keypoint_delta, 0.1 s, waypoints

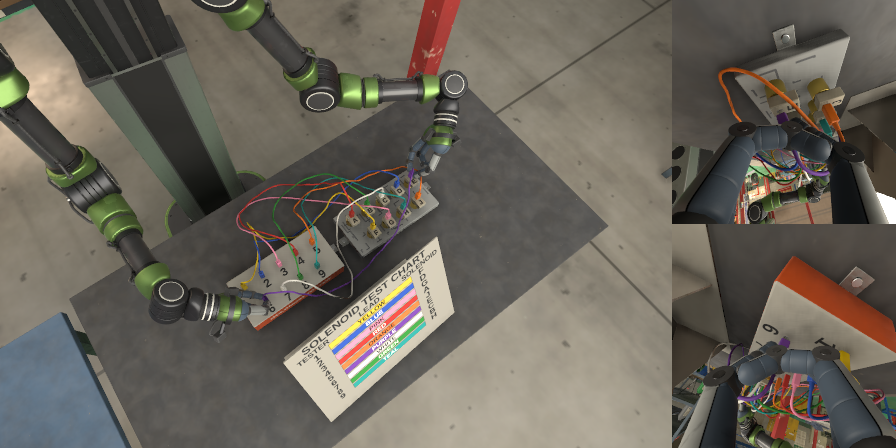R -174 1078 227, 49 82 28, -83 36 42, 0, tips 0 -14 145, 12 -21 98, -12 6 143. L 234 1070 596, -44 79 -42, 32 -30 -90, 0, tips 0 13 145, 12 22 98, -12 -7 142. Base. Camera 1979, 1 93 38, 100 -1 0

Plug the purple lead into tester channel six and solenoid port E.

R502502500499501501499501501t500514494i500500501m500484491 L500505500500500500500500500t500488495i500500499m500516491 B500500500
